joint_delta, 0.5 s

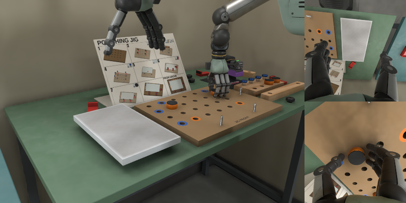R joints 86 31 -117 92 -61 -4 -9, 514 -183 40, -1 0 -100, -94 34 1, 61, tips 0 -37 145, 23 35 146, 0 42 147, -23 35 147. L joints 138 67 -127 134 -84 17 62, 379 332 300, -1 0 -100, 0 100 0, 126, tips 0 76 145, 23 -74 147, 0 -74 147, -23 -74 147. Torso joints 871. Base. Camera -186 701 405, 74 -56 -36, -60 -80 0

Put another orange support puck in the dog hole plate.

R551570509546464524511499t500499500i500501500m500497499r500502500 L502500501501499502501500 T499 B500500500
